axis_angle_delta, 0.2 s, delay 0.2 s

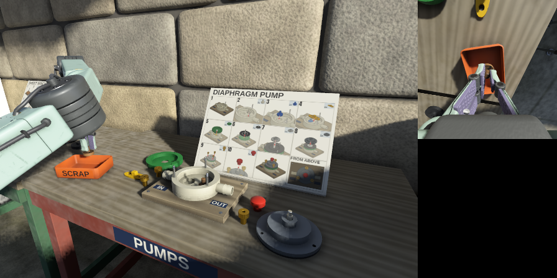R 762 275 103, 0 0 -100, -96 -27 0, 9. Base. Camera 322 -442 372, 82 47 -33, 49 -87 -1

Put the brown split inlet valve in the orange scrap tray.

position: -0.9 5.2 -1.9; rotation: 0.02 0.02 1.00 6.9; gripper: 0.7
base: 0.0 0.0 0.0
